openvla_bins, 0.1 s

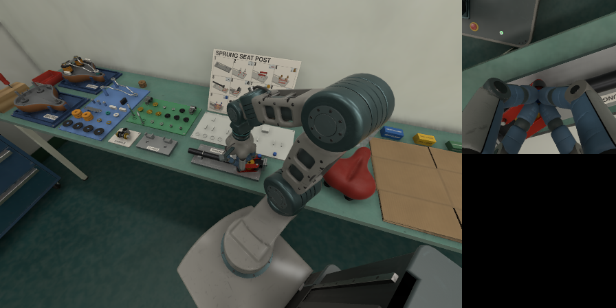R 34 34 739, 0 61 79, -12 -79 60, 8, tips 0 -14 156, 12 0 156, 0 13 156, -13 0 156. Camera 1462, 0 -61 -79

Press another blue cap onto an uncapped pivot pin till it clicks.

128 128 128 128 128 128 39 128 128 128 128 128 128 128 129 128 127 128 128
